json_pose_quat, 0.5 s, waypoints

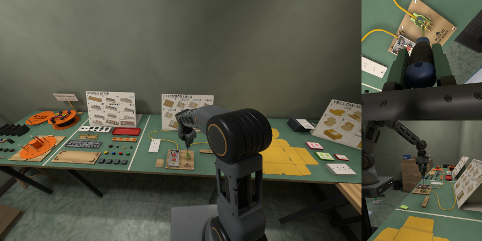R 482 92 192, 9 -13 -99, -81 -59 1, 31. Base. Camera 24 162 745, 75 -4 -66, -6 -100 0
{"arm": {"position": [0.482, 0.092, 0.192], "rotation": [0.040, 0.889, -0.450, 0.070], "gripper": 0.031}, "base": [0.000, 0.000, 0.000]}

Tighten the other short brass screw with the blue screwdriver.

{"arm": {"position": [0.482, 0.093, 0.189], "rotation": [0.073, 0.478, -0.875, 0.039], "gripper": 0.022}}
